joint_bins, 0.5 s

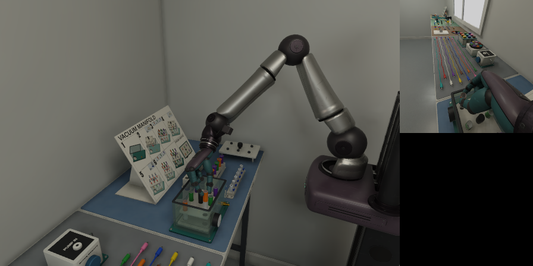R joints 8 37 35 104 44 36 -63, 432 303 153, -41 28 -87, 54 84 2, 3, tips 16 33 124, 16 58 126, 7 45 63, -10 43 56, -22 42 51. Torso joints 721. Base. Camera 112 912 643, 44 -81 -39, -88 -48 -1

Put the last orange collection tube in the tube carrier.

124 144 126 128 126 114 120 0 128 128 128 128 128 128 128 128 128 128 128 128 128 128 128 128 128 128 128
